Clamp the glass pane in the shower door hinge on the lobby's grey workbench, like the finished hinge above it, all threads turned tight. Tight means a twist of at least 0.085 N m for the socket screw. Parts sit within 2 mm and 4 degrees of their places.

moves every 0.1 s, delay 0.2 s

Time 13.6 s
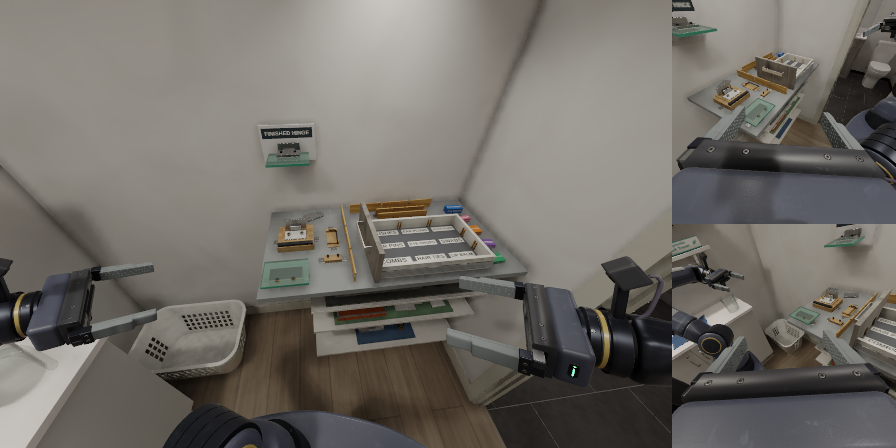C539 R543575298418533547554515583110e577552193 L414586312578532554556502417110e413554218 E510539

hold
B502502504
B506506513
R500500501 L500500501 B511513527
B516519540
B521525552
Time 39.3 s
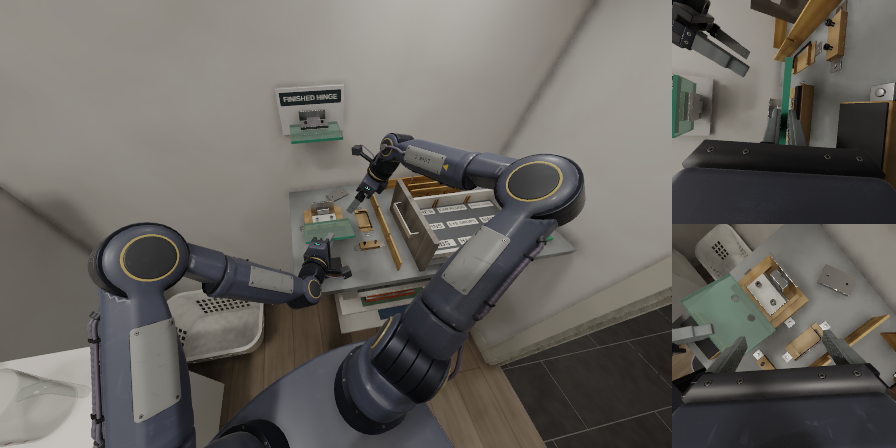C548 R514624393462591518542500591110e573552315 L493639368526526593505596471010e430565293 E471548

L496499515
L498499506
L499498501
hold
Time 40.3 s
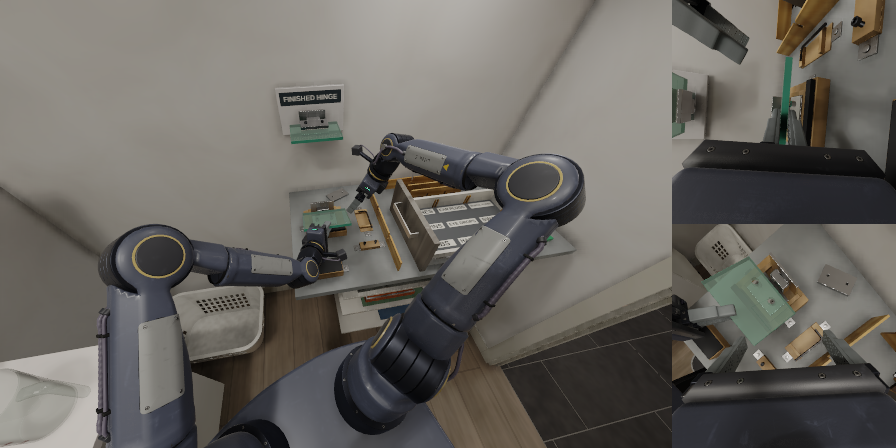C548 R514624393462591518542500591110e573552315 L491639378526526593505596472010e429568295 E471548

L498505501
L499504500
L499503499
L499502499
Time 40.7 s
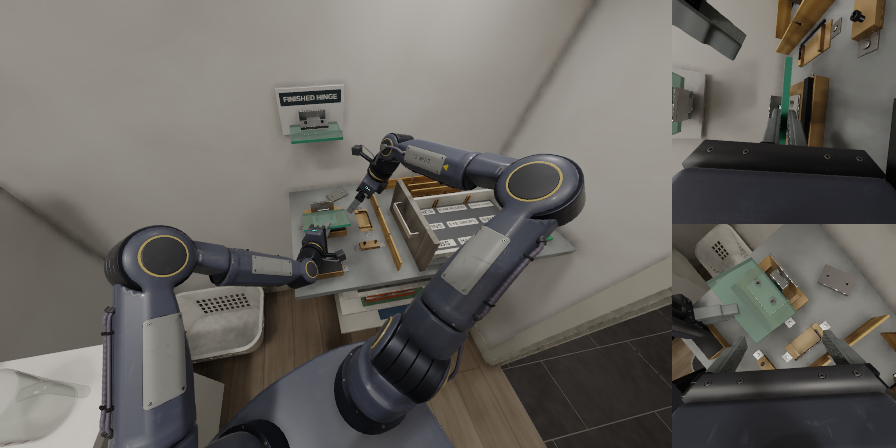C548 R514624393462591518542500591110e573552315 L490642379526525593506596472010e429570297 E471548

L499501499
L500500499501500500540
L500499498500500500540
L500499498500500500540
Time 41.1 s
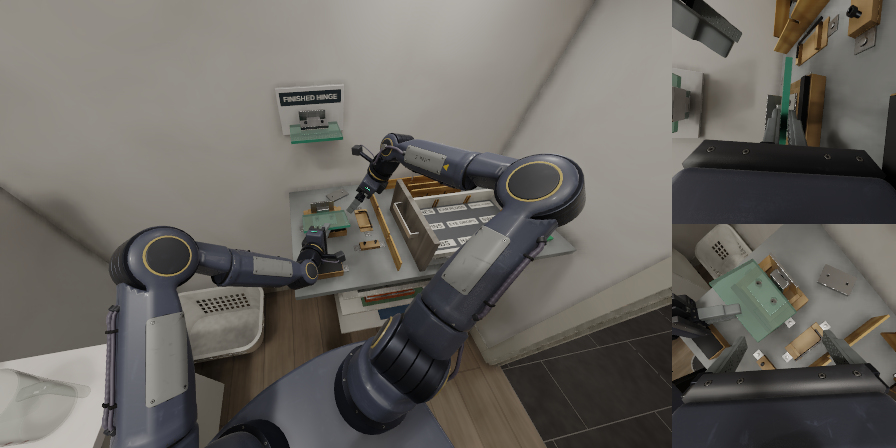C548 R514624393462591518542500591110e573552315 L490643379526525593506596473010e429571297 E471548

L500499498500500500540
L499500499500500500540
L499499499501500500540
L499499498501500499530
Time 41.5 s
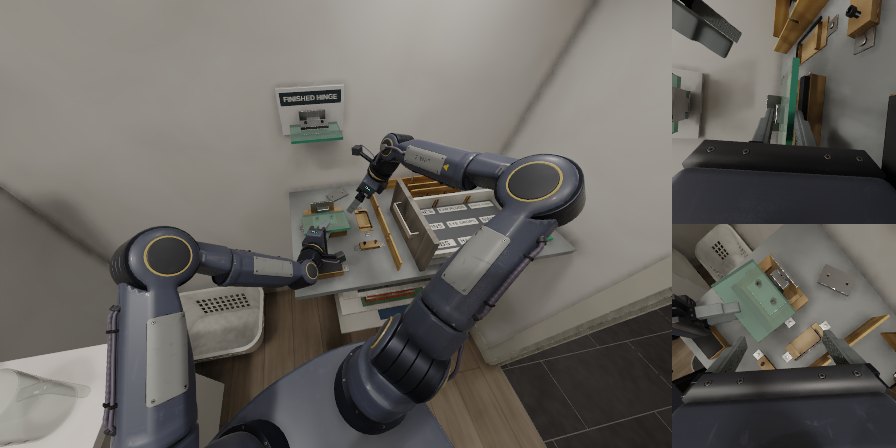C548 R514624393462591518542500591110e573552315 L490643379526525593506596472043e429571297 E471548

hold
L500499498
hold
hold
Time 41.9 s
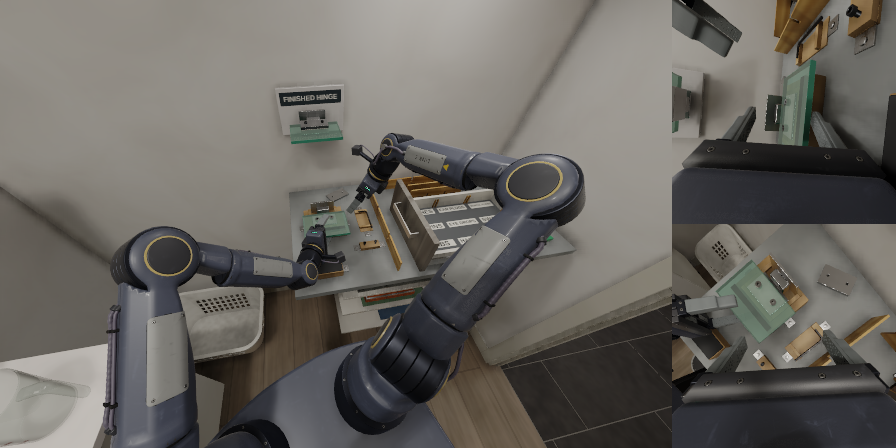C548 R514624393462591518542500591110e573552316 L490643379526524593506596473080e429571297 E471548

hold
L499498496
L498497493
L496496488
L495495483e499490493
L495495481e499489493
